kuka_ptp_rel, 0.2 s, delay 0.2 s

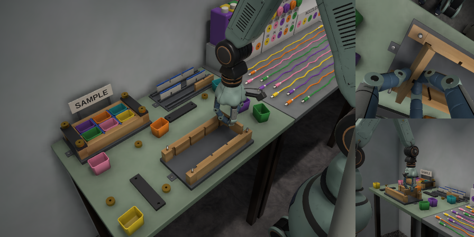R joints 2 17 129 -1 25 -89, 342 -14 861, -1 -1 -100, 3 100 -2, 4, tips 0 -14 145, 6 6 143, -4 6 144. Torso joints 251. Base. Camera -93 534 1496, 59 -46 -67, -65 -76 -5

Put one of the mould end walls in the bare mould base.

PTP_REL {A1 -0.01, A2 2.59, A3 0.04, A4 -0.19, A5 -2.64, A6 0.22}
GRIP(28.9)
